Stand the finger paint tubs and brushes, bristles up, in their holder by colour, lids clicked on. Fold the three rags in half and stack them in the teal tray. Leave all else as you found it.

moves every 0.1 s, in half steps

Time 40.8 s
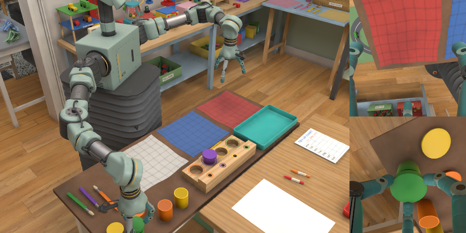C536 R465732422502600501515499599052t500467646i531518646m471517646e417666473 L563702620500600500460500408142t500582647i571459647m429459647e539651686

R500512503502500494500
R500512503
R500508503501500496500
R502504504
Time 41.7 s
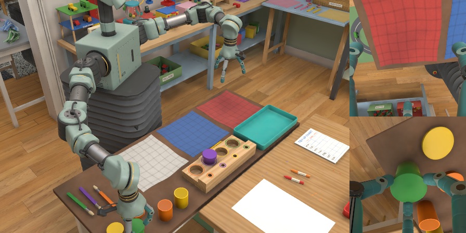C536 R465735422505600502515497599052t500467646i531517646m471517646e416668473 L563702620500600500460500408142t500582647i571459647m429459647e539651686

R503510503
R503510503
R503512503
R502510504
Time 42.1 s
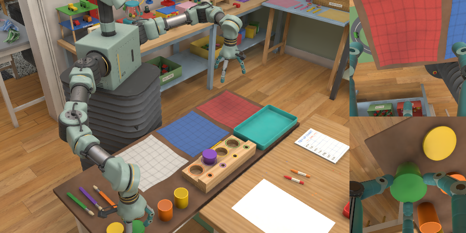C536 R465737422505600502515497599052t500467646i531517646m471517646e416669473 L563702620500600500460500408142t500582647i571459647m429459647e539651686

R502510504
R500512503
R500514503
R500518503t500527488i466479481
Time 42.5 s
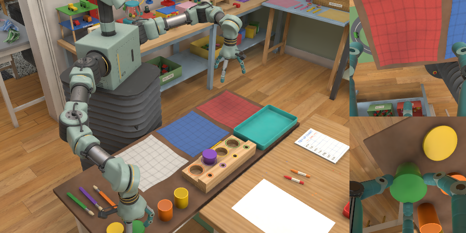C536 R465737422505600502515497599052t500467646i531517646m471517645e416670473 L563702620500600500460500408142t500582647i571459647m429459647e539651686

R500518503
hold
Rt500529488i465480481m533480481
Rt500530487i464479480m534479480
hold
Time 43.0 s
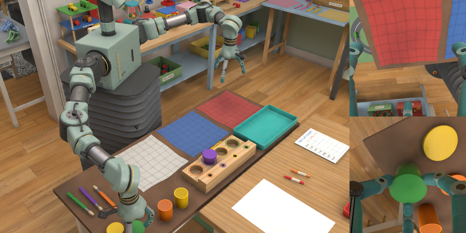C536 R465737422505600502515497599052t500467646i531516645m471517645e417670473 L563702620500600500460500408142t500582647i571459647m429459647e539651686

hold
R500512503
R500506503
R500502503
R500496503
R500492503
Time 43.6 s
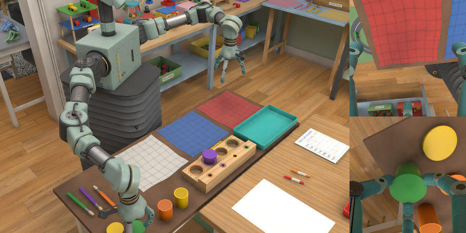C536 R465737422505600503515497599052t500467646i531516646m471517645e416670473 L563703619500600500460500408142t500582647i571459647m429459647e539651686

R500486503
R500484503
R502482504
hold
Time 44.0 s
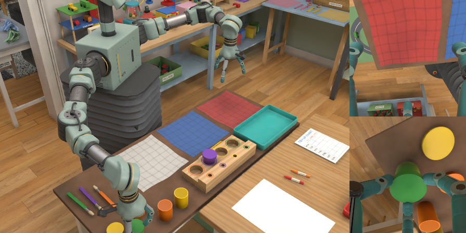C536 R465735422505600502515497599052t500467646i531517646m471516645e416669473 L563702620500600500460500408142t500582647i571459647m429459647e539651686

R503492503
hold
Ri463480479m534479480
hold
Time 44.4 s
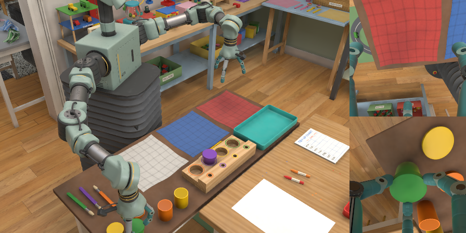C536 R465735422505600502515497599052t500467646i531517646m471516645e416668473 L563702620500600500460500408142t500582647i571459647m429459647e539651686

hold
R502502504
R502506504503500500500
R500510503
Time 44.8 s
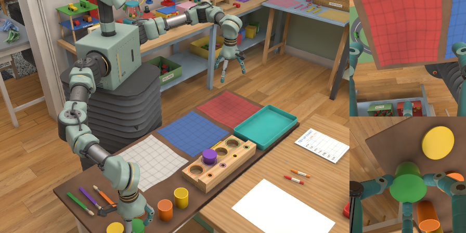C536 R465735422505600503515496599052t500467646i530517646m471516645e416668473 L563702620500600500460500408142t500582647i571459647m429459647e539651686

R502510501504500498500
R503510503
R503508503503500497500i464478480
R502506504
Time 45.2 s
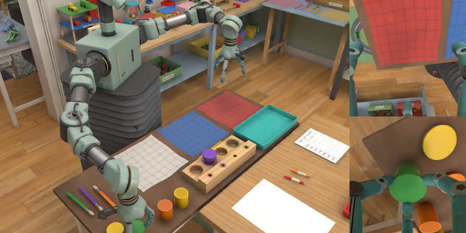C536 R465737422506600505515494599052t500467646i530517646m471516645e417670473 L563702620500600500460500408142t500582647i571459647m429459647e539651686

hold
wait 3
Rt500516495i480488493m519489493
Rt500499500i499500500m501500500
Rt500498500i501501500m499500500
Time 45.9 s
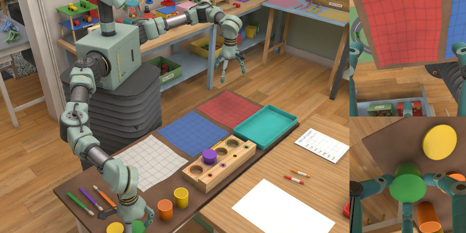C536 R465737422506600505515494599055t500465646i531518646m469517646e417670473 L563702620500600500460500408142t500582647i571459647m429459647e539651686

Rt500498500i502501500m498501500
Rt500497500i503501500m498501500
Rt500494500i505503500m495503500
Rt500494500m495504500
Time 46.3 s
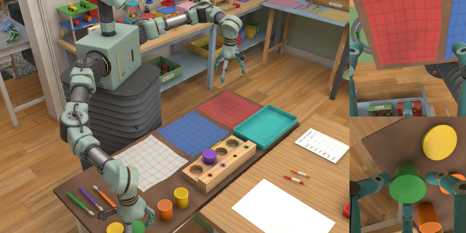C536 R465737422506600505515494599064t500460646i535520646m466519646e417670473 L563702620500600500460500408142t500582647i571459647m429459647e539651686

hold
Rt500498501
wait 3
R502500504499500502500m500500501
R502500504497500503500
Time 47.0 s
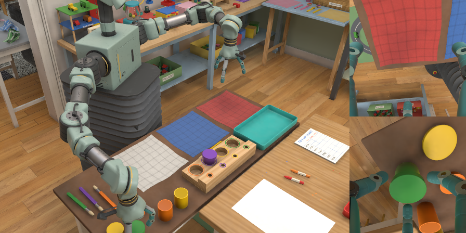C536 R465737422506600505515494599070t500457647i537521646m463521646e417670473 L563702620500600500460500408142t500582647i571459647m429459647e539651686

R502500504496500505500
R502500504496500505500
R502500504496500505500
R502500504498500506500
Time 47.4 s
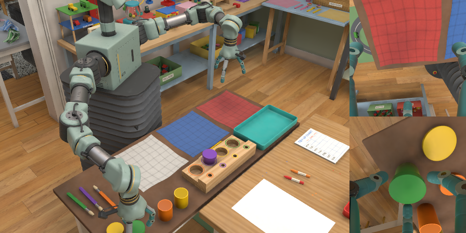C536 R465737423504600503515497599070t500457647i537521646m463521647e417670473 L563702620500600500460500408142t500582647i571459647m429459647e539651686

R502500504498500506500
R502502504496500505500
R502502504496500505500
hold
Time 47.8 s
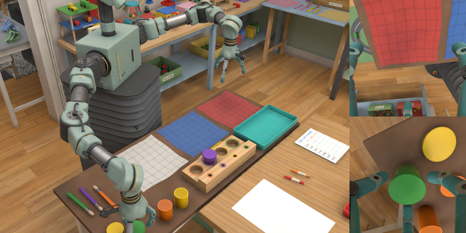C536 R465738423501600501515499599070t500457647i537521646m463521647e417669473 L563702620500600500460500408142t500582647i571459647m429459647e539651686

R502500504497500503500
hold
hold
hold
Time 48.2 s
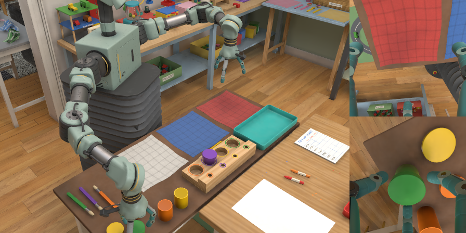C536 R465738423500600500515500599070t500457647i537521646m463521647e417669473 L563702620500600500460500408142t500582647i571459647m429459647e539651686

hold
Rt500509500i493496501m508496500
Rt500512500i490495501m511494500
Rt500508500i493496501m507496500
Rt500507498i491495497m510494497
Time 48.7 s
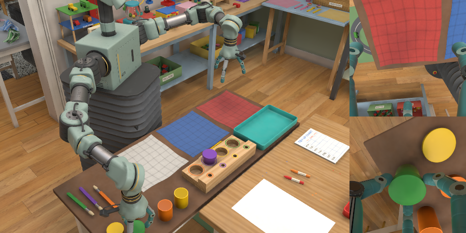C536 R465738423500600500515500599055t500464647i531518647m469518647e417669473 L563702620500600500460500408142t500582647i571459647m429459647e539651686

Rt500518493i479488491m522487490
Rt500526489i470483484m532481483
Ri472484485m530482484
Ri471483485m530481484
Ri471482485
Rt500525490m531480483
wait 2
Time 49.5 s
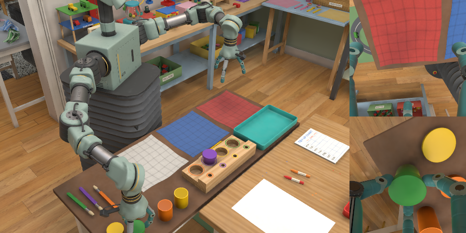C536 R465738423500600500515500599052t500466646i529517646m471518646e417669473 L563702620500600500460500408142t500582647i571459647m429459647e539651686

R500480503
R500458503
R502428504
R505410504
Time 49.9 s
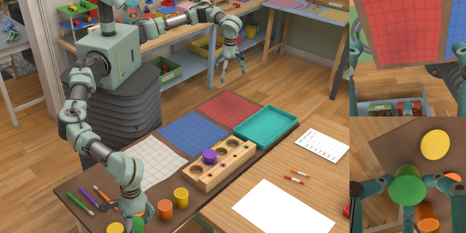C536 R465731423500600500515500599052t500466646i529517646m471518646e416667473 L563702620500600500460500408142t500582647i571459647m429459647e539651686

R506402508e505452504
R512406516m530479483
R527430536502502501500
R542456558502504501500
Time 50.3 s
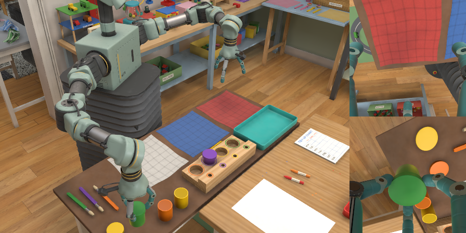C536 R466717425500600500515500599052t500466646i529517646m471518646e416659474 L563702620500600500460500408142t500582647i571459647m429459647e539651686

R555482577
R563492589500504500500
R566496595500506500500
R566498595500506500500
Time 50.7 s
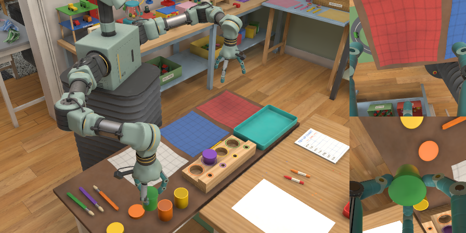C536 R476715439500600500518500598052t500466646i529517646m470517646e416658474 L563702620500600500460500408142t500582647i571459647m429459647e539651686

R567500593500506500500
R567500593502504501500
R567500593503506500500i472481485
R566498592
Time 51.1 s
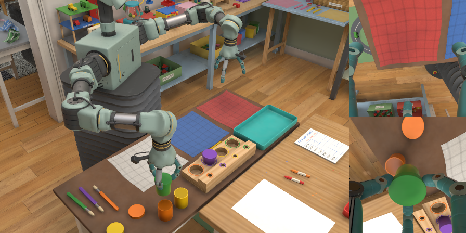C536 R489715456500600500522500598052t500466646i529517646m471517646e421657475 L563702620500600500460500408142t500582647i571459647m429459647e539651686

R566500592501506498500
R567500593500504500500
R567498593500506500500
R567498593
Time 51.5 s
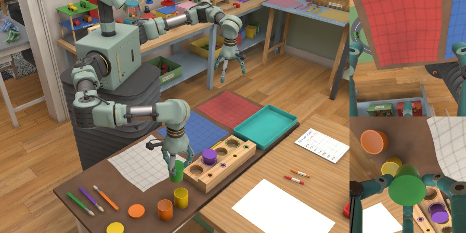C536 R500715472500600500525500597052t500466646i529517646m471517646e430657476 L563702620500600500460500408142t500582647i571459647m429459647e539651686

R569500592500506500500
R571500589
R574500586
R577500583
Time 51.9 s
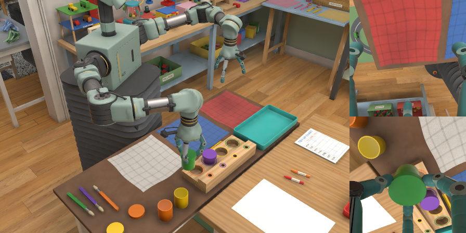C536 R510715485500600500527501596052t500466646i529517646m471517646e442657480 L563702620500600500460500408142t500582647i571459647m429459647e539651686

R579500582
R581500581
R581500581
R581498581t500526489m530478483
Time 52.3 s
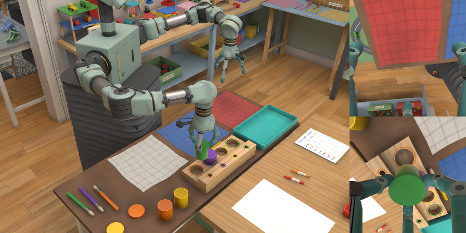C536 R525715501500600500527500596052t500466646i529517646m471517646e456657487 L563702620500600500460500408142t500582647i571459647m429459647e539651686

R581498581
R581498581
R581500581
R581500581i472480484
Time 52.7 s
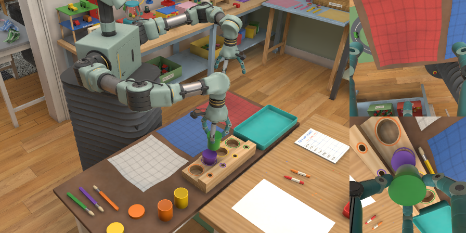C536 R539714514500600500527500596052t500466646i529517646m470517646e470657498 L563702620500600500460500408142t500582647i571459647m429459647e539651686

R582500579
R582500579
R581500578
R578502578t500528488i471480484m531478482
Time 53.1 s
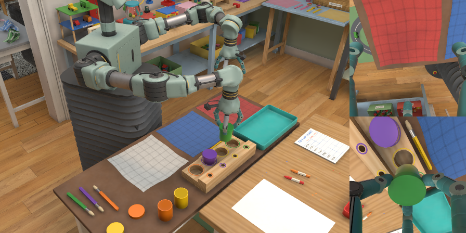C536 R552715528499600500527500596052t500465646i529516646m470517646e484658513 L563702620500600500460500408142t500582647i571459647m429459647e539651686

R564514566m531478481
R550528552
R530544529
R518550513
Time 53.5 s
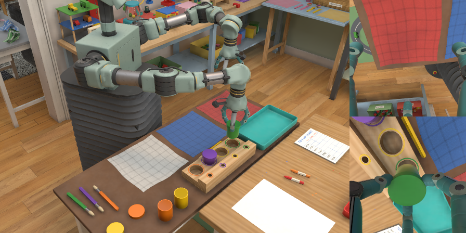C536 R560719536500600500527500596052t500465646i529516646m471517646e492661527 L563702620500600500460500408142t500582647i571459647m429459647e539651686

R509544505i470480483
R505534504
R503518503
hold
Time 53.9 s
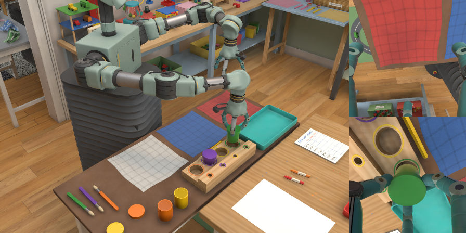C536 R561725537500600500527500596052t500465646i529516646m471517646e492665527 L563702619500600500460500408142t500582647i571459647m429459647e539651686

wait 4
R503500500
hold
hold
hold
R503506500
R504510501
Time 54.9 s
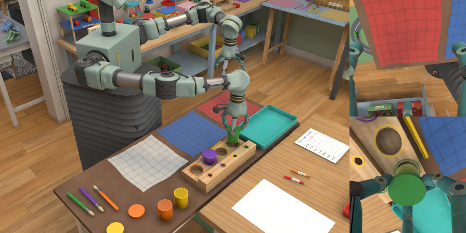C536 R561725536500600500527500596052t500465646i529516646m471517646e492665527 L563702620500600500460500408142t500582647i571459647m429459647e539651686

R504514501
R503514503
R503514503
R502514501t500529487m531477481
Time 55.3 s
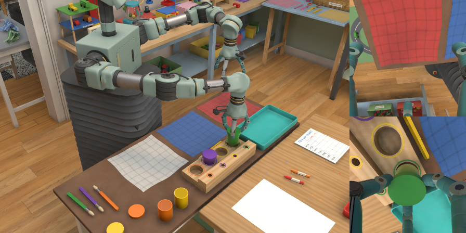C536 R561728536500600500527500596052t500465646i529516646m471517646e493667527 L563702620500600500460500408142t500582647i571459647m429459647e539651686

R503514500
R503514500
R503514500
R503514503
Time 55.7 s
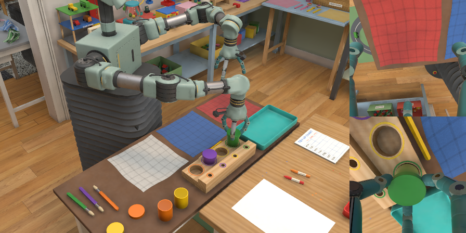C536 R561730536500600500527500596052t500465646i529516646m471516646e493668528 L563702620500600500460500408142t500582647i571459647m429459647e539651686

R502514501
R502514501
R502514501t500530487i470479483m532477480
R502514501
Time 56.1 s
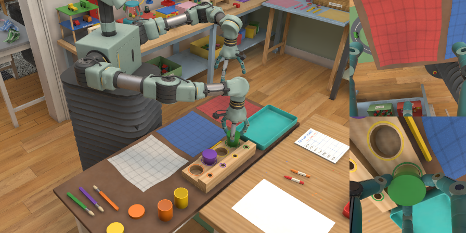C536 R561733536500600500527500596052t500465646i529516646m471516646e493670528 L563702620500600500460500408142t500582647i571459647m429459647e539651686

R502514501
R502514501
R503514500
R503512500
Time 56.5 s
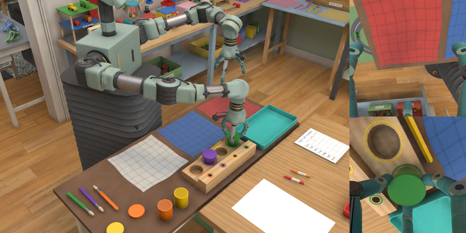C536 R561735536500600500527500596052t500465646i529516646m471516646e493671528 L563702620500600500460500408142t500582647i571459647m429459647e539651686

hold
R503504503
hold
hold
R502500501
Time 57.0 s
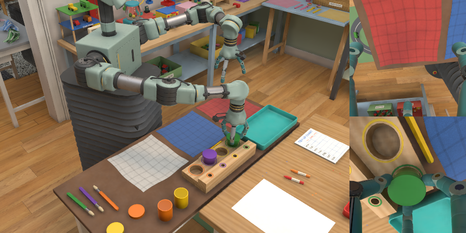C536 R561736536500600500527500596052t500465646i529516646m471516646e493672528 L563702620500600500460500408142t500582647i571459647m429459647e539651686

Rt500523491i477484489m525482487
Rt500508498i492494497m509493497
Rt500499500i501500500m499500500
Rt500498500i502501500m498501500
Rt500497500i502501500m498501500
Rt500497500i503502500m497502500
Rt500492500i507505500m492505500
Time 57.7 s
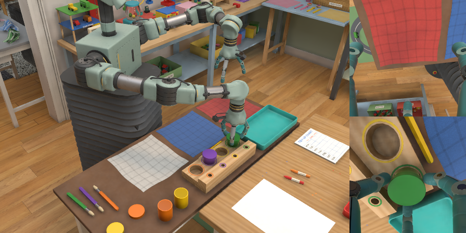C536 R561736536500600500527500596061t500460646i533518646m467519646e493672528 L563702620500600500460500408142t500582647i571459647m429459647e539651686

Rt500494500m494504500
hold
hold
Ri501501501
Ri501501501
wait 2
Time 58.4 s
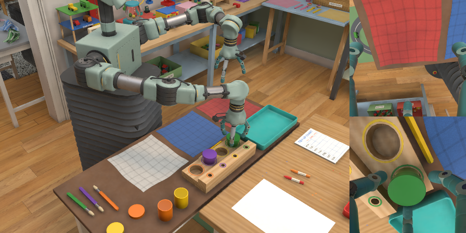C536 R561736536500600500527500596073t500455646i539523647m462522646e493672528 L563702620500600500460500408142t500582647i571459647m429459647e539651686

R502482501
R502462501
R500436497
R492426491
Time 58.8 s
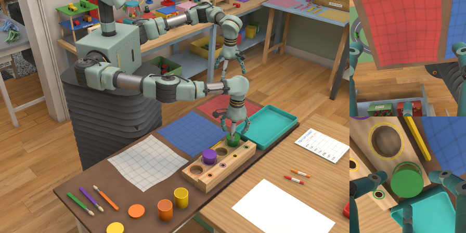C536 R561729536500600500527500596073t500455646i539523647m462522646e492668527 L563702620500600500460500408142t500582647i571459647m429459647e539651686

R470438471
R446458450
R424482429500498500500
R415492421
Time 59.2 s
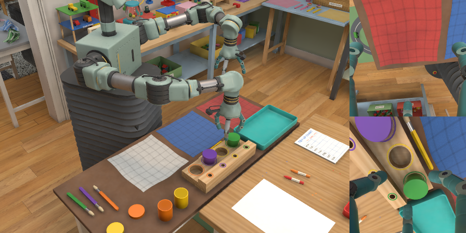C536 R553722529500600499527500596073t500455646i539523647m462522646e486662515 L563702620500600500460500408142t500582647i571459647m429459647e539651686

R411498417
R411500417500498503500
R409500418
R409502418500496503500
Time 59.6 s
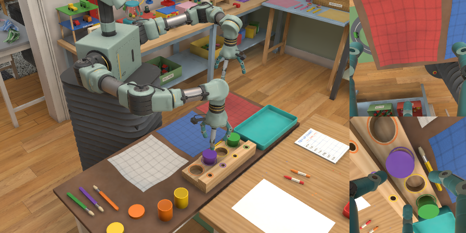C536 R536722513500600499525501597073t500455646i539523647m462522646e471661498 L563702620500600500460500408142t500582647i571459647m429459647e539651686

R409500418
R409500416
R411500417500498500500
R411502417
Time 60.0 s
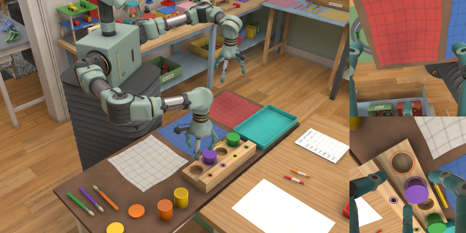C536 R520722498501600499524500597073t500455646i539523647m462522646e454661486 L563702620500600500460500408142t500582647i571459647m429459647e539651686

R411502417502496501500
R409500416
R411498417
R409498418499498502500
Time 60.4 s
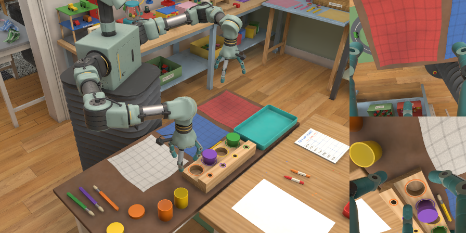C536 R504722484500600500522500597073t500455646i539523647m462522646e437661478 L563702620500600500460500408142t500582647i571459647m429459647e539651686

R409500418499498502500
R411500417
R411500417500498500500
R411500417
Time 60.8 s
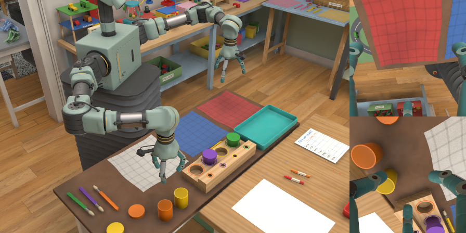C536 R488722469501600500521500598073t500455646i539523647m462522646e421662474 L563702620500600500460500408142t500582647i571459647m429459647e539651686

R409502416499498502500
R411500417499498502500
R411498417499496502500
R411498417
